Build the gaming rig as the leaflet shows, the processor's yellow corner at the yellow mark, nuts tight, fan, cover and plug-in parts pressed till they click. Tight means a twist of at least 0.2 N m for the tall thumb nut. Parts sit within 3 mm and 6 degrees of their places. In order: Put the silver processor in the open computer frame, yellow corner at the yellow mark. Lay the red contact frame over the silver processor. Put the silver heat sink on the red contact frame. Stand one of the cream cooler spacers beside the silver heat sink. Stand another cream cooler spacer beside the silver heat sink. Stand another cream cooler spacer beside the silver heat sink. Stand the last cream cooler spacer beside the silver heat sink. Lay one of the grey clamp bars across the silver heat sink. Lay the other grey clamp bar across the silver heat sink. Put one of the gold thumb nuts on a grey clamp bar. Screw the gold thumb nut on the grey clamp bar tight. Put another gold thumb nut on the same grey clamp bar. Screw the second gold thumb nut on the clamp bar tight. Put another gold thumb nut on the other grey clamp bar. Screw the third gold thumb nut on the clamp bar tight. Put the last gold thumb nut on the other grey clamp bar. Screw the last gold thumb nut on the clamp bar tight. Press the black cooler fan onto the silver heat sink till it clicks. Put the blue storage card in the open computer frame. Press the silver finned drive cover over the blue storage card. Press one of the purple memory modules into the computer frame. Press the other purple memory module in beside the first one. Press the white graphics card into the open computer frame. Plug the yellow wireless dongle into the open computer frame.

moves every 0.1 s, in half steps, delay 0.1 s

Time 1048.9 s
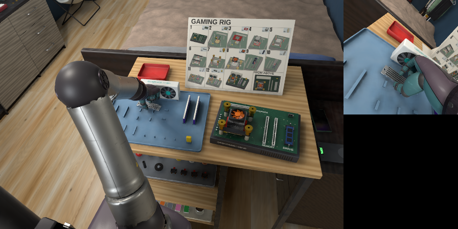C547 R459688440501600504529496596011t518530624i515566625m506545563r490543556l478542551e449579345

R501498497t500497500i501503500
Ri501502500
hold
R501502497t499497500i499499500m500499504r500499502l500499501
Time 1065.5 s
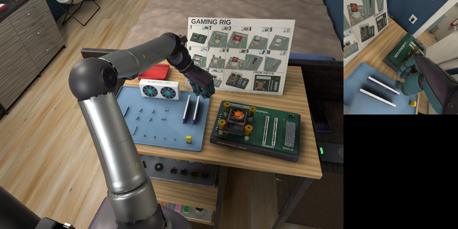C547 R512666427494600501597506478013t515533624i523561625m506562625r490540566l479539559e452583353

R487576506501498502500
R497546499
hold
hold
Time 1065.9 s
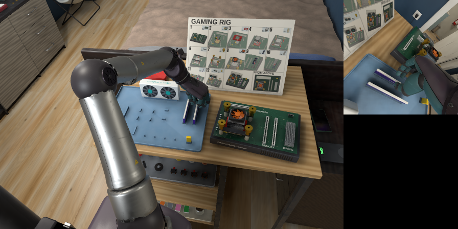C547 R509678428493600501597507479016t515531624i523562625m506563625r490540566l479539559e449587358

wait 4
R502496496
hold
hold
hold
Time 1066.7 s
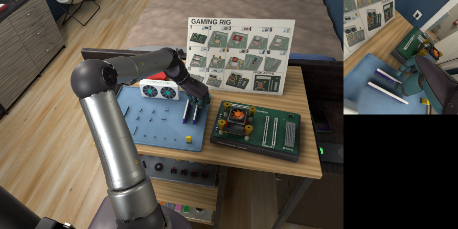C547 R509678428493600501597507479016t515531624i523562625m506563625r490540566l479539559e449587358

R502500499
hold
R502502499
R499510498
R499522498
R498528497
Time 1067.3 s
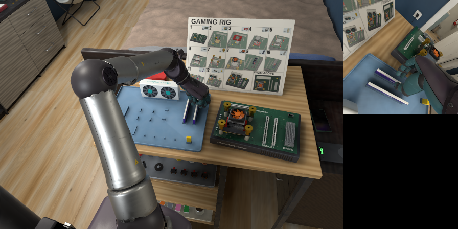C547 R509679428493600501597507479016t515531624i523562625m506563625r490540566l479539559e449587359

R501528497
R501518497
hold
hold
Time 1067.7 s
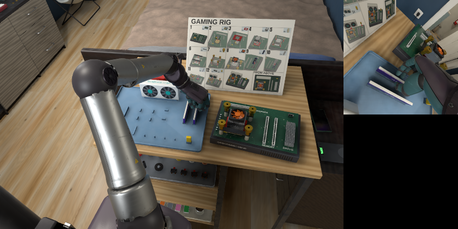C547 R509683428493600501597507479016t515531624i523562625m506563625r490540566l479539559e449589360

hold
Rt500505500i500497500m500496500
hold
Ri500497500m500495500
Rt500504500i500496500m500495500
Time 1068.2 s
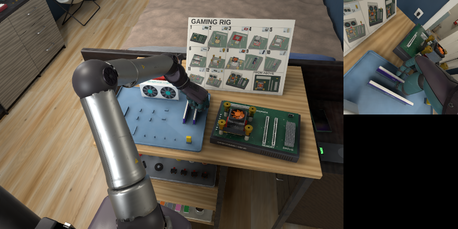C547 R509684428493600501597507479010t515535624i523560625m506560625r490540566l479539559e449589360

Rt500504500m500495500
Rt500502500i500496500m500495500
Rt500499500i500496501m500501500
Ri500497500
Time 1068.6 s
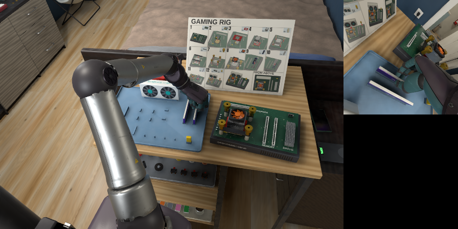C547 R509684428493600501597507479005t515537625i524557625m506556626r490540566l479539559e449589360

Rt501508498i500499499m500496498r500500499
Rt501515495i499497497m500492497r500500497l500500498
Rt502519493i498495497m499491496
R501494497t501516494i498493497r500500497l501500497
